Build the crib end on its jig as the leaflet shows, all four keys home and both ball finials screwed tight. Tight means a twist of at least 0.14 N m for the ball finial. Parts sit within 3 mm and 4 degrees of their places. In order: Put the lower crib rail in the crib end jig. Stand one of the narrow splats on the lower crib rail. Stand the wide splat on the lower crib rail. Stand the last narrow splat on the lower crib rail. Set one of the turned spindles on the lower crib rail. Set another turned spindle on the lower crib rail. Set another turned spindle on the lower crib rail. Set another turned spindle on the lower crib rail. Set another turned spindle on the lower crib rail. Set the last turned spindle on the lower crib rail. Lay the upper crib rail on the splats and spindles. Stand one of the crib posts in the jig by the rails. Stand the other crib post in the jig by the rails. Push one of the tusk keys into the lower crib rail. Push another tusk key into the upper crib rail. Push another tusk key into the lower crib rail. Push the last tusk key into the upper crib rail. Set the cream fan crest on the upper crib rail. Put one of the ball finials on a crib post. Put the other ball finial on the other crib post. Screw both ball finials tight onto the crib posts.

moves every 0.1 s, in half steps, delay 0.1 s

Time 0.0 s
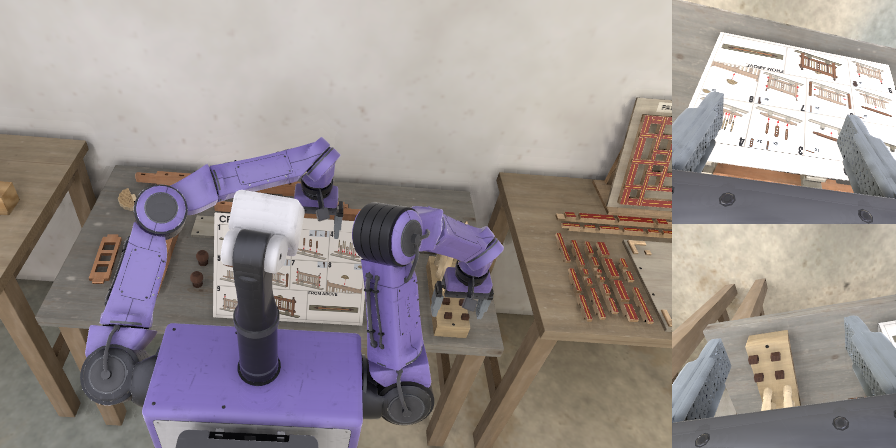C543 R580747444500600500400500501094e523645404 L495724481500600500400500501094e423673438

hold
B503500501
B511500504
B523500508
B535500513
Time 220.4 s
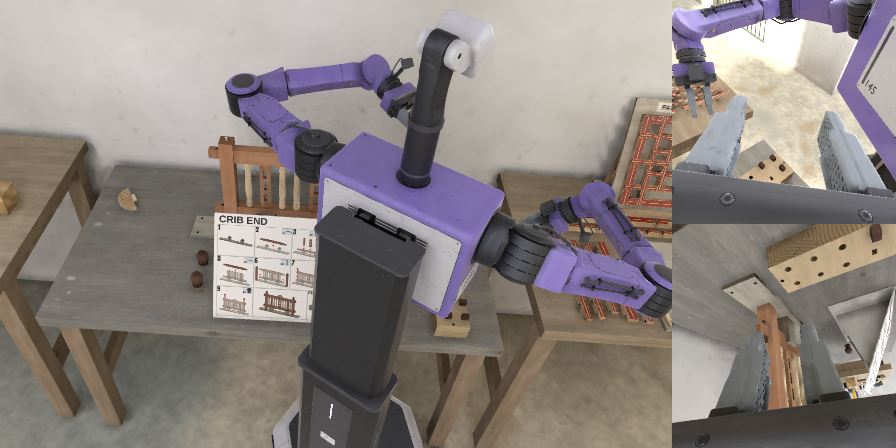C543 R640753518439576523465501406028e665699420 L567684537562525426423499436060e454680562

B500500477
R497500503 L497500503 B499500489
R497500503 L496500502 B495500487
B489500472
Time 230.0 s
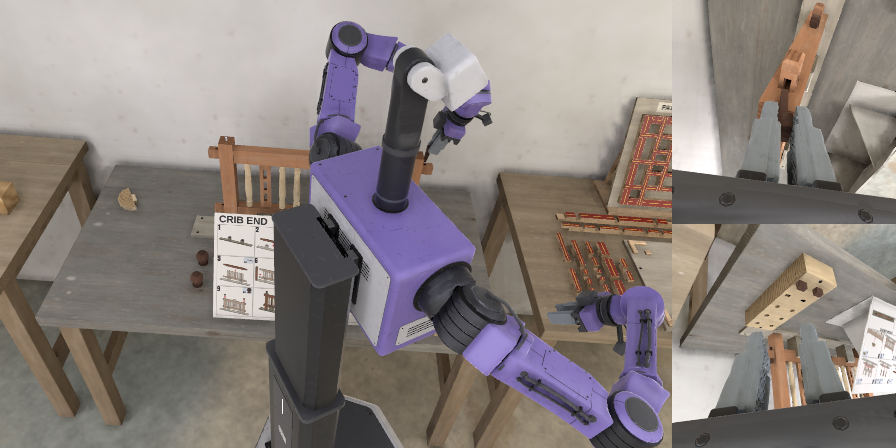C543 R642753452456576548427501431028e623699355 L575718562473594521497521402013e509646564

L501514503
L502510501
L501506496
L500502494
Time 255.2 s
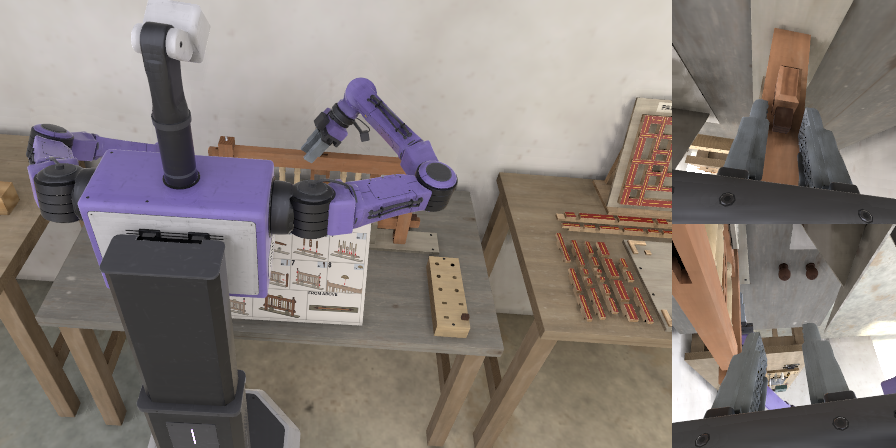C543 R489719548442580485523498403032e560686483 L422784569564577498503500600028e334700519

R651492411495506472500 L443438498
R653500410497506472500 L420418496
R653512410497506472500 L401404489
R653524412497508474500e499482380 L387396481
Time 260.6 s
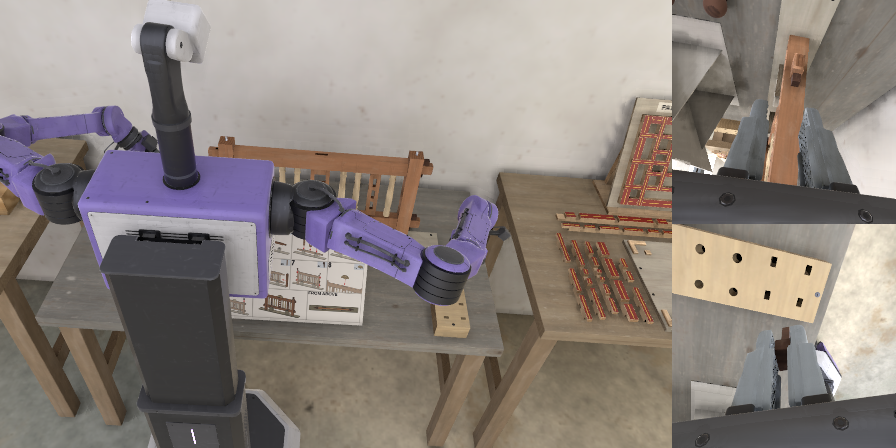C543 R590761489504600500542499409013e554683416 L388754564564577498503500600028e309684499

R366412568495438497500
R362416569496440499500
R360420569498440498500
R358424570498442498500
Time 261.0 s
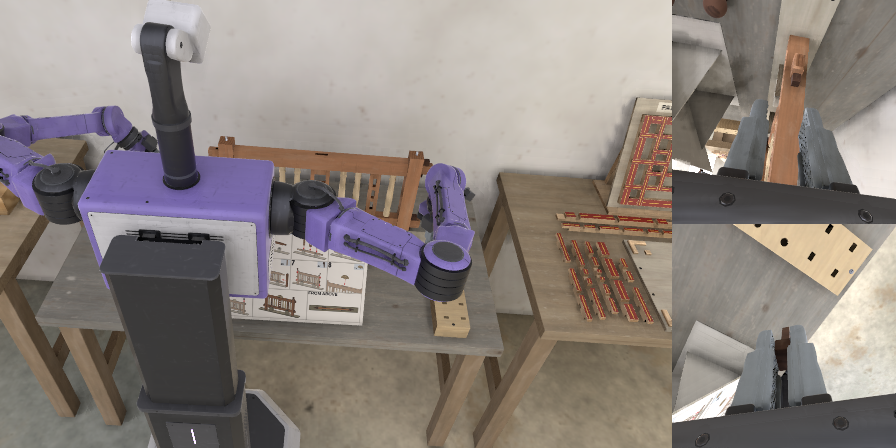C543 R570747500506600500569496428013e554679418 L388754564564577498503500600028e309684499

R356428570497442496500
R354432570497442496500
R352436569497442496500
R351438567500444498500
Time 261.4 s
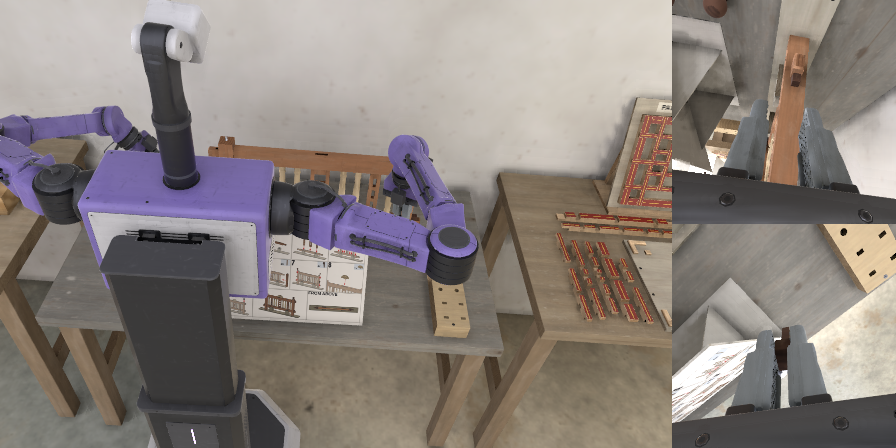C543 R548735511508600501588493453013e560678428 L388754564564577498503500600028e309684499

R349442567500444498500
R347444565500444498500
R347448565499444496500
R345452564499444496500
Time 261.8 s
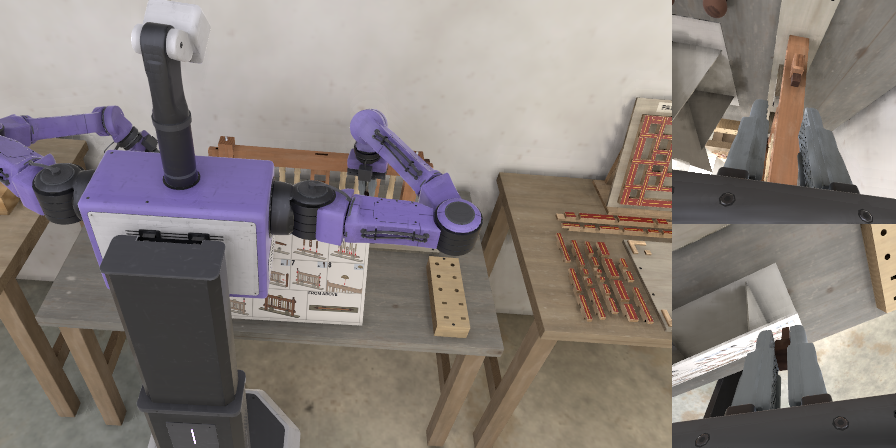C543 R522725522509600503598491485013e565680456 L388754564564577498503500600028e309684499

R343454564501444496500
R342456562501444496500
R340460563501444496500e425494684
R340464561501442496500e405492673
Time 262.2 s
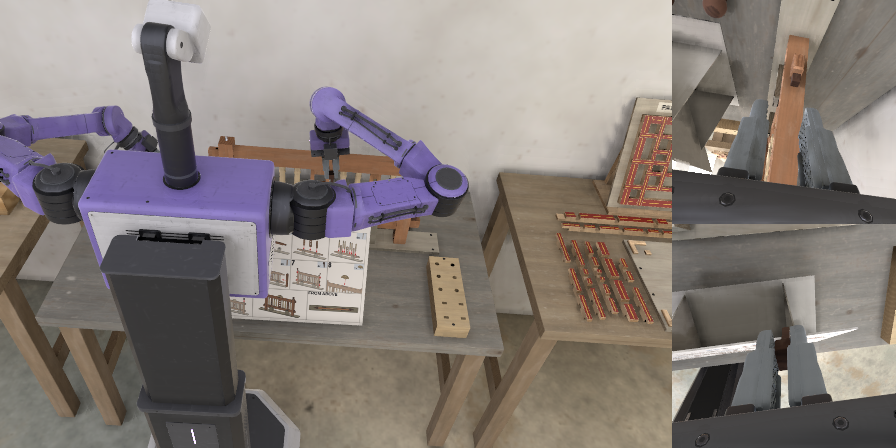C543 R501719531511599506599489511013e561681479 L388754564564577498503500600028e309684499

R338468561501442496500e390492659
R338472561504442497500
R336476561502440498500
R336478561504440497500
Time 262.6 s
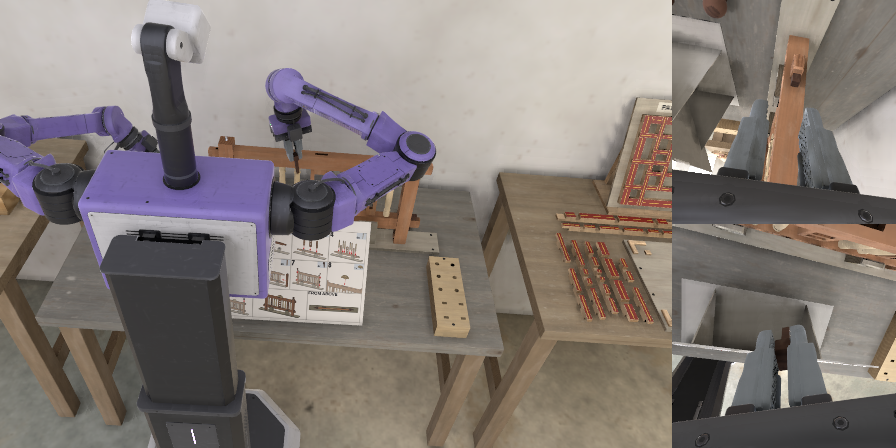C543 R477713541511599509590486541013e546680505 L388754564564577498503500600028e309684499

R336482561504438497500
R336486563504436497500
R337490565503432495500e349504563
R339494567503428495500e348508547
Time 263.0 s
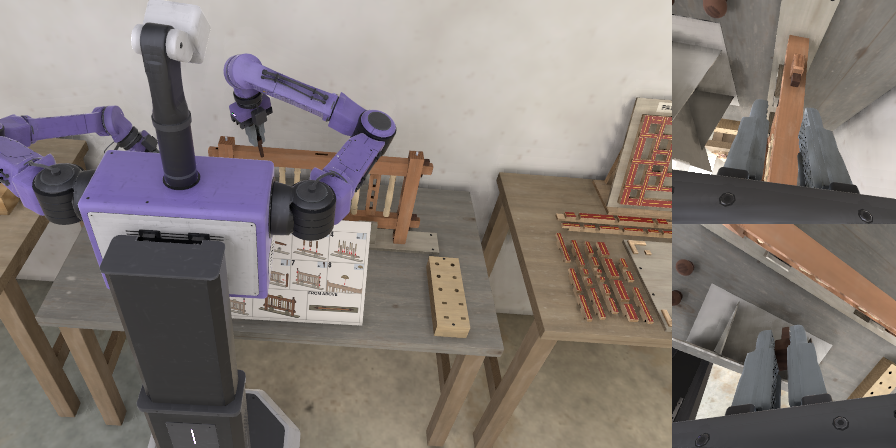C543 R451710551510599513572484568013e524678522 L388754564564577498503500600028e309684499

R345500568505422495500e354516534 Le500500500
R355510566506416497500e362532522
R390522556506414497500e394552510
R432538542506420497500e435572501 Le500498500
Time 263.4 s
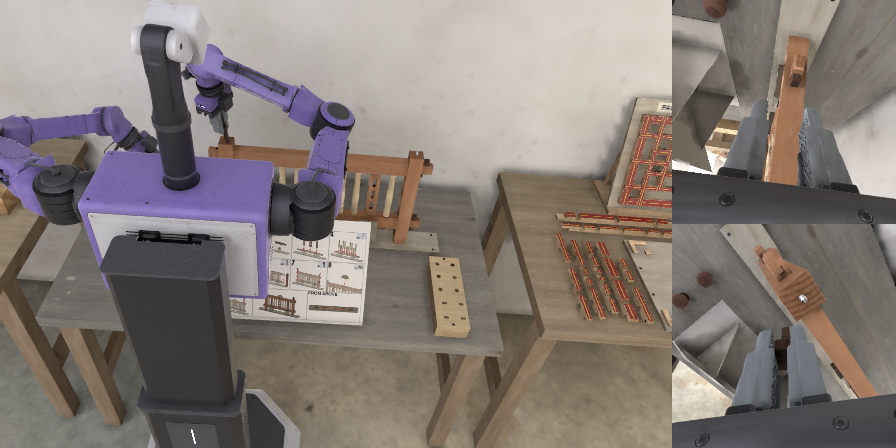C543 R427709561507598517539481590013e500680528 L388754564564577498503500600028e309684499

R479546528504442499500
R509544517
R519534507
hold
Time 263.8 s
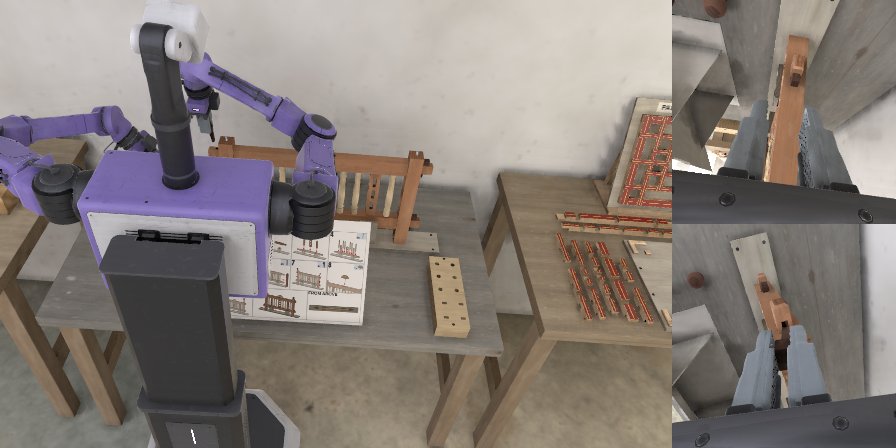C543 R419716566501598521504479598013e493691528 L388754564564577498503500600028e309684499

hold
hold
hold
hold
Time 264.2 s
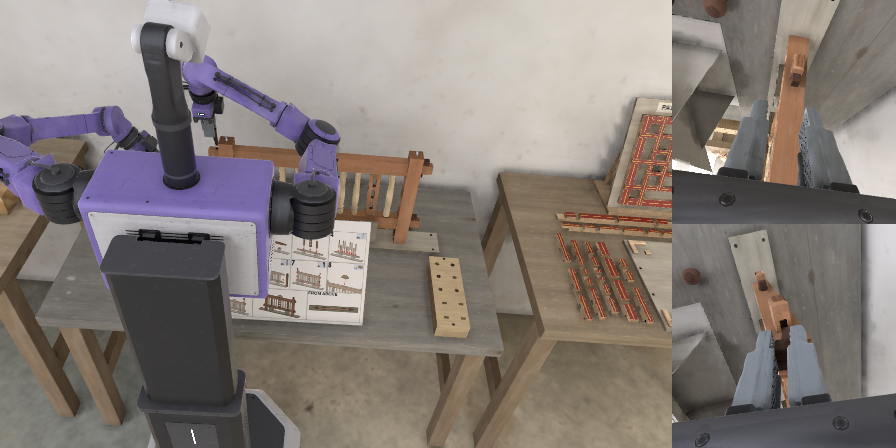C543 R420717566501598521503479598013e494692528 L388754564564577498503500600028e309684499

hold
hold
R500508502
R501514504500500498500
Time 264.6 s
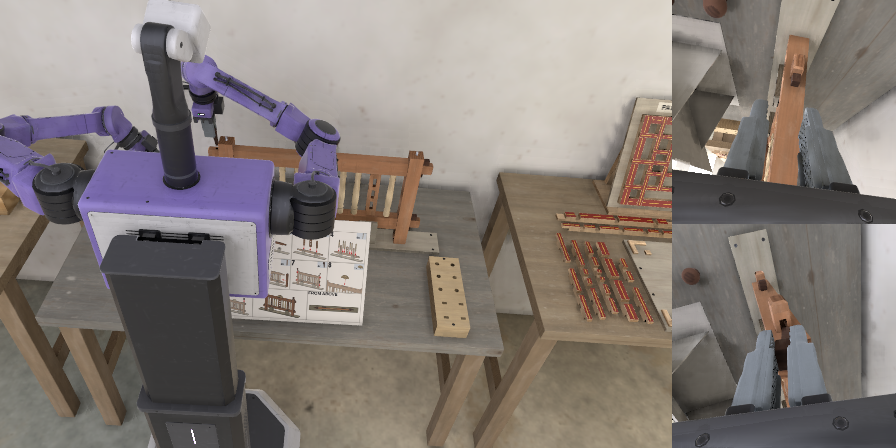C543 R420718566501598521503479598013e494692528 L388754564564577498503500600028e309684499

R501518504
R501516504
R500512502
R500508498
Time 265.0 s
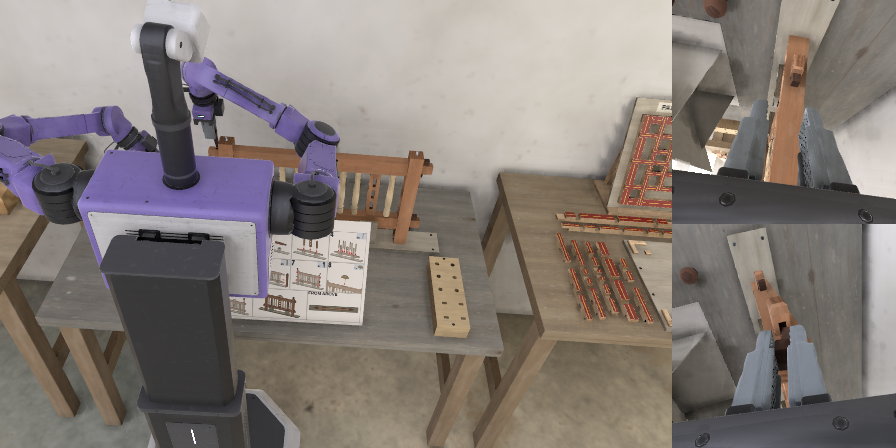C543 R420720567502598521503479598013e494693528 L388754564564577498503500600028e309684499

R501506496
R501504494
R501502492
R500500490498500500500
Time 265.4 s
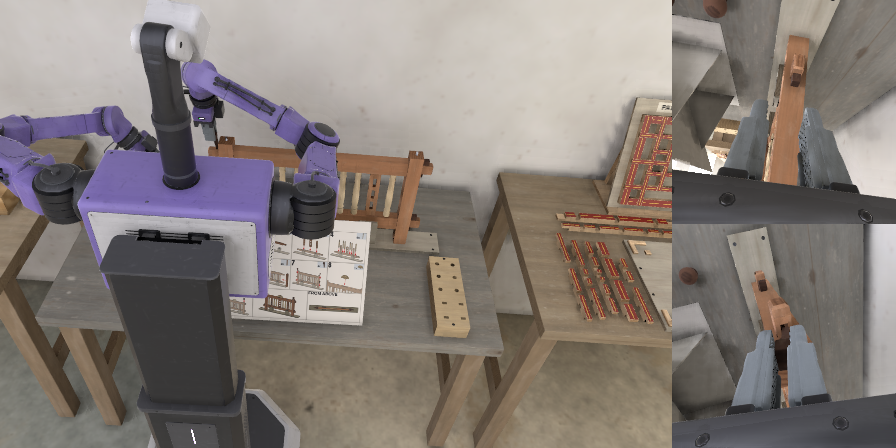C543 R420721567501598521503479598013e494694528 L388754564564577498503500600028e309684499

R501502492496500501500
R501502494494500501500
R500502498492500499500
R500502502488500500500
